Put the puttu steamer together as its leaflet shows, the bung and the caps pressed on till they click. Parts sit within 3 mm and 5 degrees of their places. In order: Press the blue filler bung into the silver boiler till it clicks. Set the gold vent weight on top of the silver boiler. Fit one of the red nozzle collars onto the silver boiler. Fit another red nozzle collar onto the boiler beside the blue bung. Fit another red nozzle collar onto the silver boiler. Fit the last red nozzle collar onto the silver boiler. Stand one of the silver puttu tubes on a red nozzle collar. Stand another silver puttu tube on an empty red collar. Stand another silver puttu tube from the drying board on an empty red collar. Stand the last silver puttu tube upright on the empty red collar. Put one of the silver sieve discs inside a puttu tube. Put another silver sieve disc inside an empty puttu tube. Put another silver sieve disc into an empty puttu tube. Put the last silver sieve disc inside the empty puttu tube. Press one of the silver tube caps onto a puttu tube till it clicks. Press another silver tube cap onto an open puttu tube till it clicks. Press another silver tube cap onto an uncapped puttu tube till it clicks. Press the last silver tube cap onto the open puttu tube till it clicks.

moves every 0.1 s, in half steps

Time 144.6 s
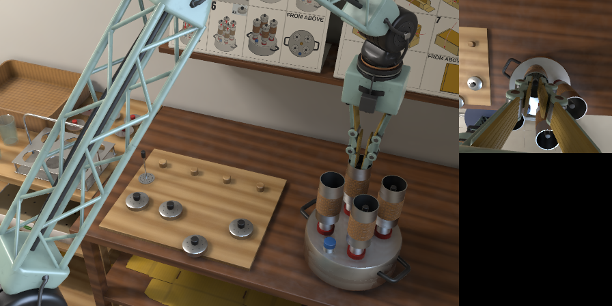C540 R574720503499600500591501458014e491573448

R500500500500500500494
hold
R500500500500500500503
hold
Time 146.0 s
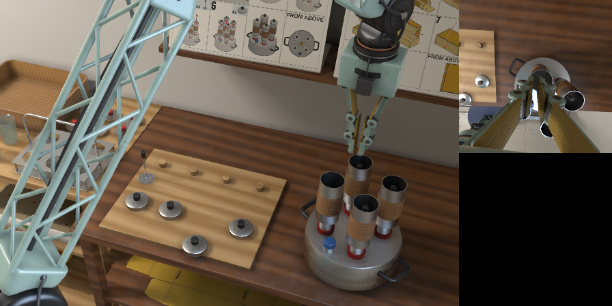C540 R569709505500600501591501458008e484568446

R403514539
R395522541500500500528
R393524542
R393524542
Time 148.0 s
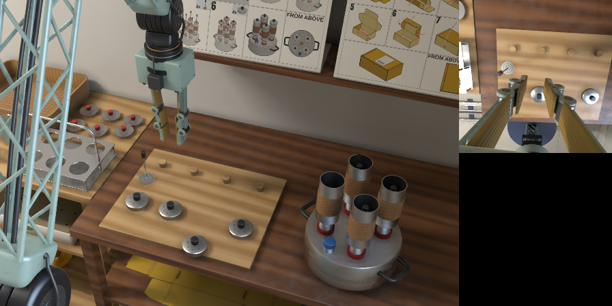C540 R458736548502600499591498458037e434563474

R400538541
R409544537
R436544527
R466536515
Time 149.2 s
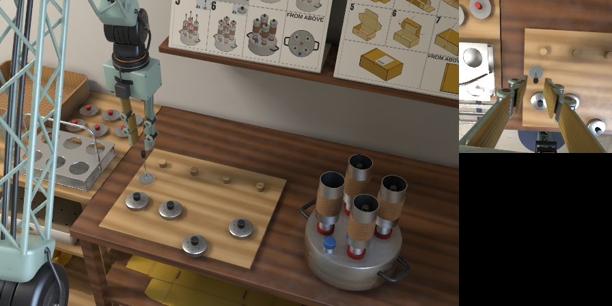C540 R438747556500600500591500458037e426569486

R500528500
R500524500
R500522500
R501518498
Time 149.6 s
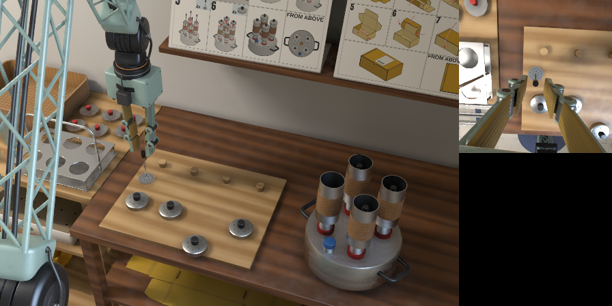C540 R438753556500600500591500458036e426572489

R500510500
hold
hold
R500500500500500500464
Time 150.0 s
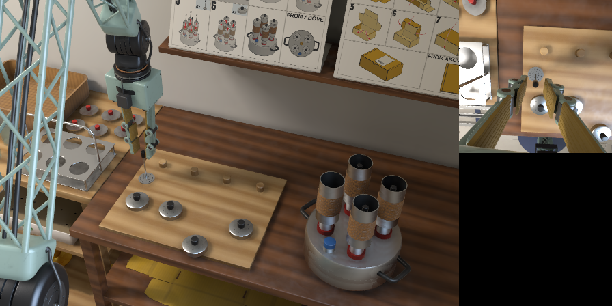C540 R438754556500600500591500458036e427572490

hold
hold
hold
hold
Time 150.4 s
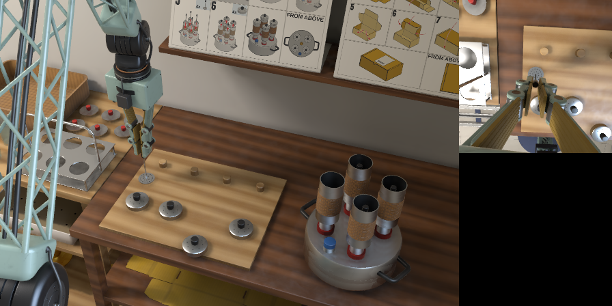C540 R438754556500600500591500458012e427572490

hold
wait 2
R500484500
R504466498
R521446487
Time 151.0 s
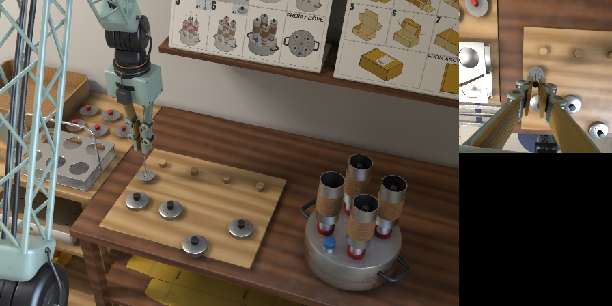C540 R439750556500600501591500458011e426571488

R545438475
R566436462
R580440454
R587446449
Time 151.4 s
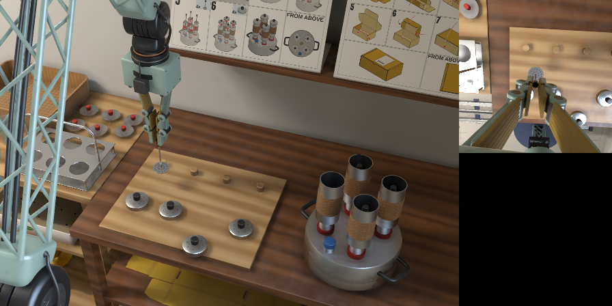C540 R453737548499600502591502458011e432563475

R589450446
R590452448
R590452448
R591452447
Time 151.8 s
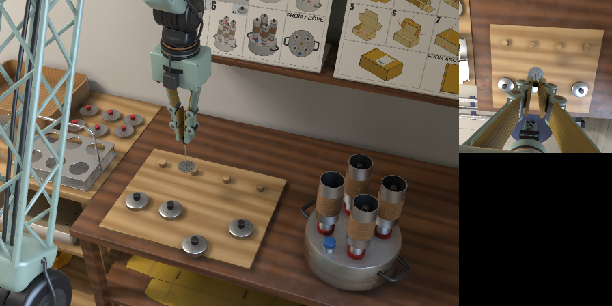C540 R470728538498600502591502458011e439558462

R591452447
R591452447
R591452447
R591450447
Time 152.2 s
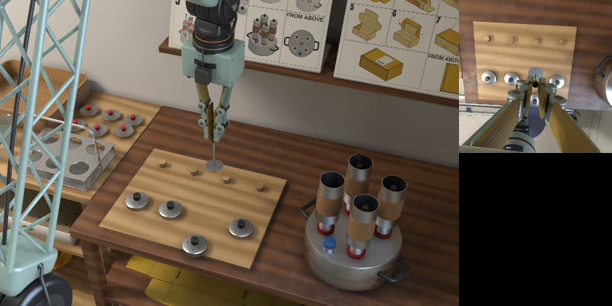C540 R491716526498600502591502458011e444554451

R593452448
R592452449
R591452447
R591450447
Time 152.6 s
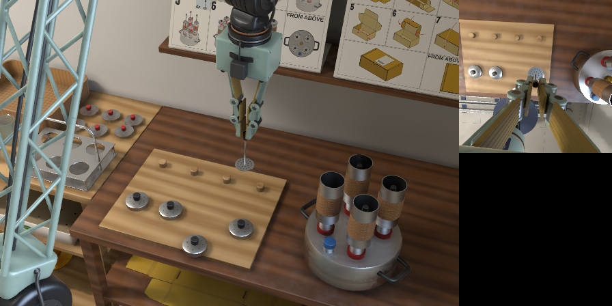C540 R510705515498600502591502458011e449552442

R591452447
R592452449
R593452448
R591452447497500498500
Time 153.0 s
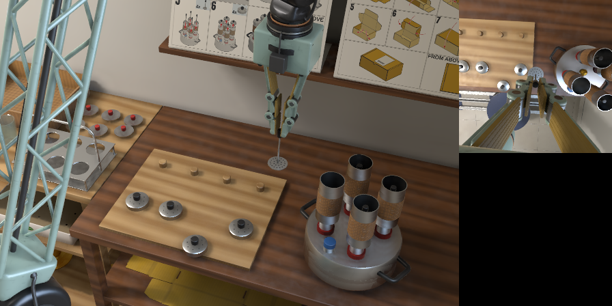C540 R527696505498600502591502458011e454551435

R593454448
R594458446
R593464448
R583482453
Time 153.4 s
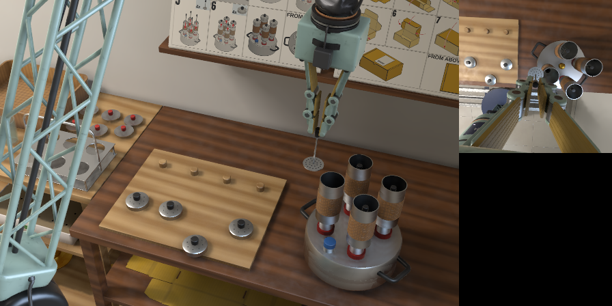C540 R548686493498600502591503458011e461552431

R569502461
R544520477
R522526490
R506522497
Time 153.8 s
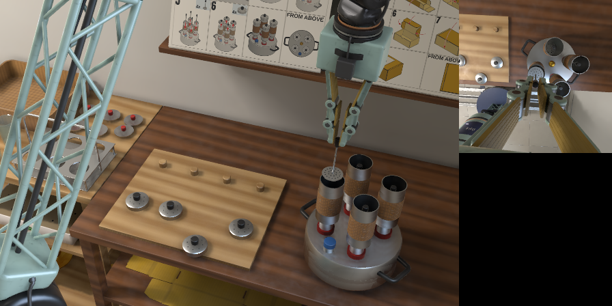C540 R556689488498600501591502458011e467555430

hold
hold
hold
hold
R502512501
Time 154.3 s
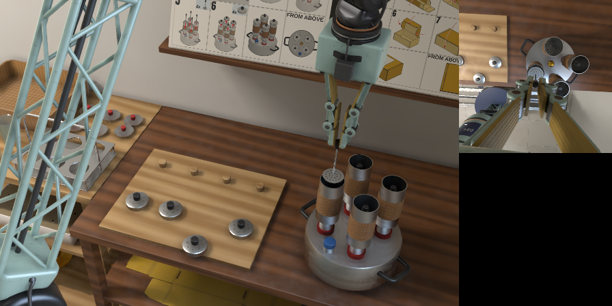C540 R556690488499600500591501458011e467555431

R502526501
R502546501
R500558500
R498580499
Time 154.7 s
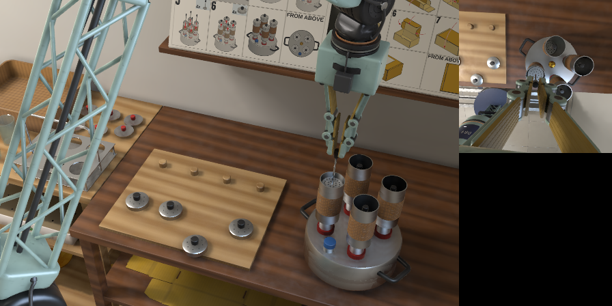C540 R556699488499600500591501458011e470557433

R498592499
R500582500
R500560500
R500540500
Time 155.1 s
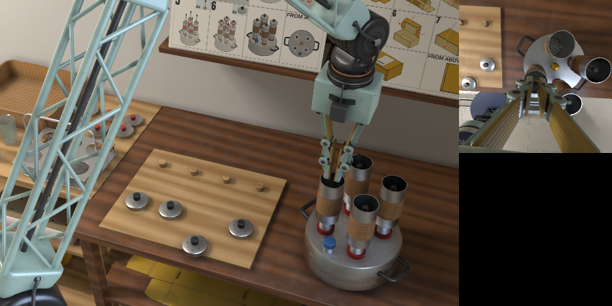C540 R556716488499600500591501458011e477561437

R500530500499502497510
R498518499499502497503
R499508502500500500500
R500500500
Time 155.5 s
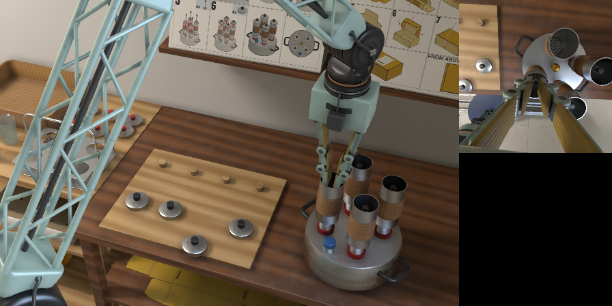C540 R556720488500600500590500457020e478562438

hold
hold
R500500500500500500494
hold
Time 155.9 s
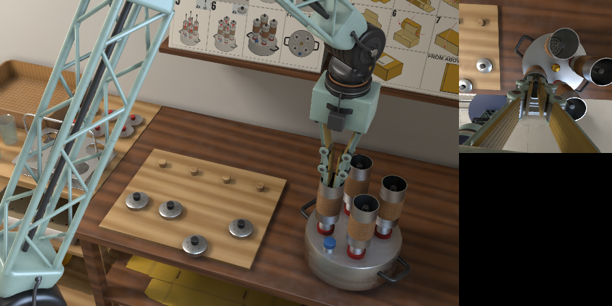C540 R556720488500600500590500457007e478562438

hold
R500500500500500500503
hold
hold
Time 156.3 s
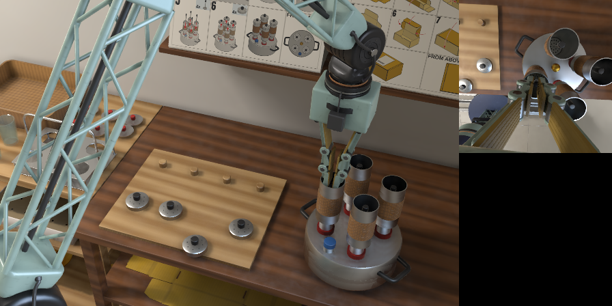C540 R556720488500600500590500457009e478562438

hold
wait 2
R500484500
R500468500
R495452501
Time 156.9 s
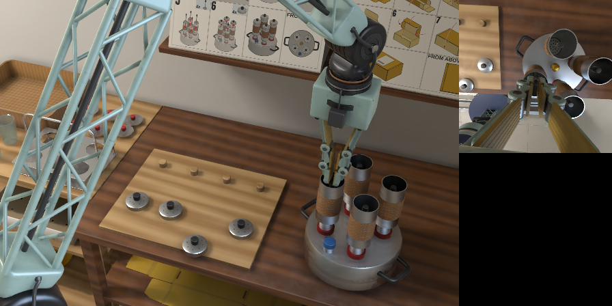C540 R556717488500600500590500457009e477561437

R484452507
R460464514
R439488522
R423522529
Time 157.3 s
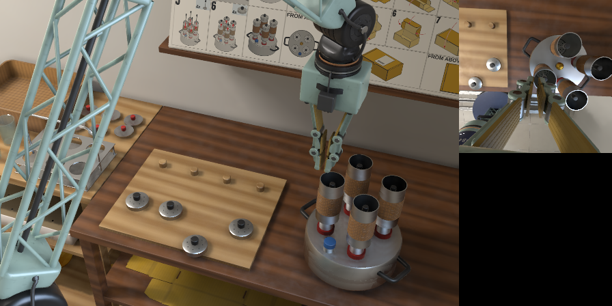C540 R548710491500600500590500457009e469557436

R417544531
R418564529
R427576527502500501533
R432584525
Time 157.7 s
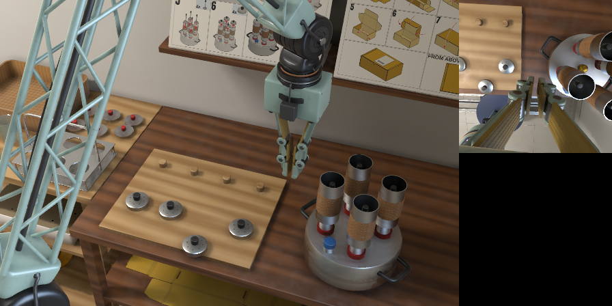C540 R534720496501600499590499457009e465557441

R436586523
R439584522
R439586522
R439588522
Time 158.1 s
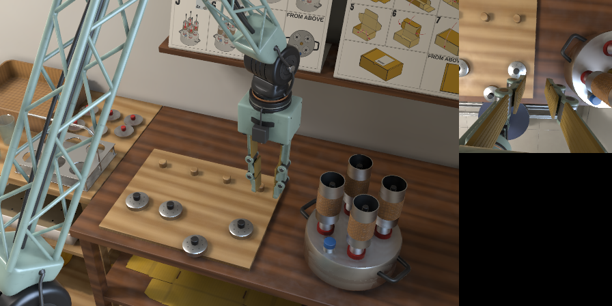C540 R519740502501600499590499457042e467562452

R440588520
R448588518
R456584516
R471566511
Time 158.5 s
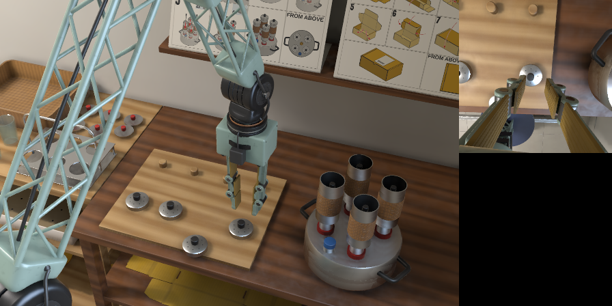C540 R507759506501600499590499457042e471570465

R484544504
R495520501
hold
hold
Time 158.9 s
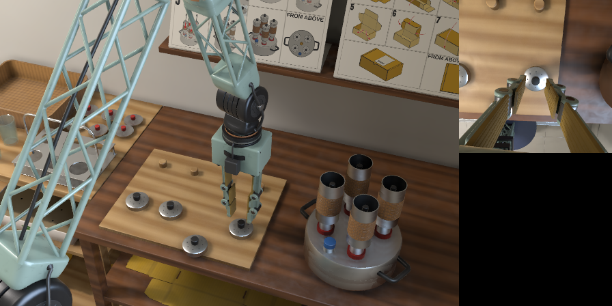C540 R505765506500600500590500457042e473573469

hold
hold
R500512500
R501524498
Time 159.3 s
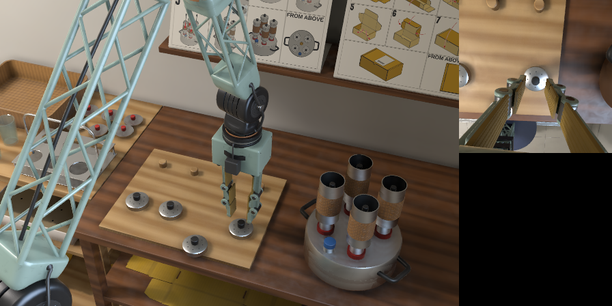C540 R505765506500600500590500457042e473573469

R501538498
R500540500
R500534500
R500522500
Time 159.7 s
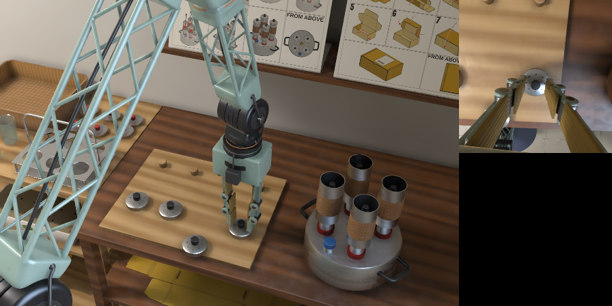C540 R505772506500600500590500457042e478579474

R498510499500498500500
hold
R500500500500500500500
R500500500500500500466
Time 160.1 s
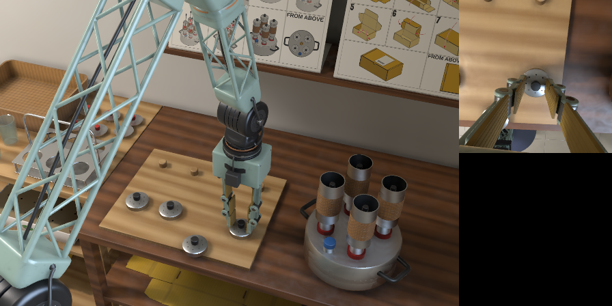C540 R505774506500600500591500458042e478579475

hold
hold
hold
hold
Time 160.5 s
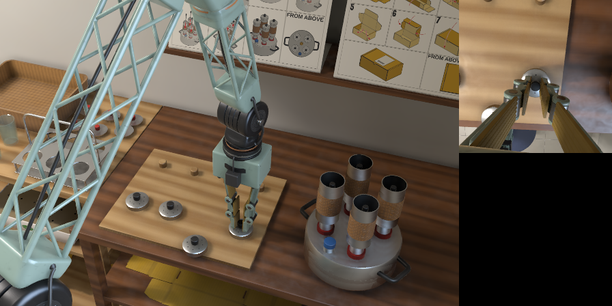C540 R505774506500600500591500458019e478579475

hold
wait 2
R500484500
R503462499
R515432495
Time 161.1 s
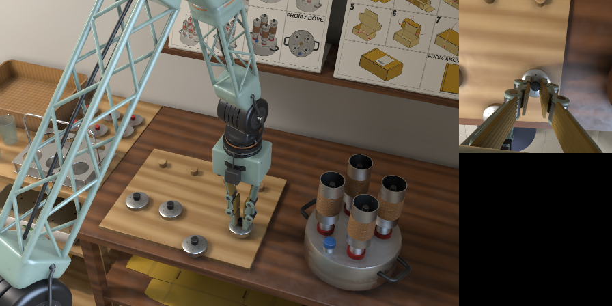C540 R505771506500600500591500458018e477577472

R530410492
R544400488
R554398487
R557400485
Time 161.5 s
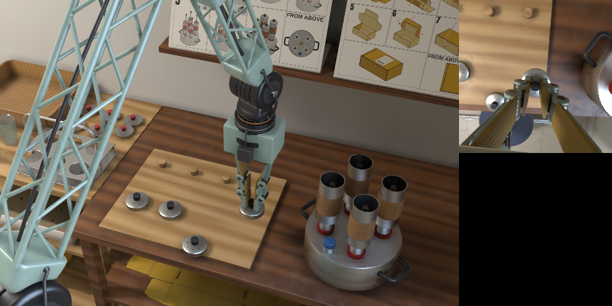C540 R512754504500600501591500458018e471566458

R557400485
R559402486
R561402487
R562404485
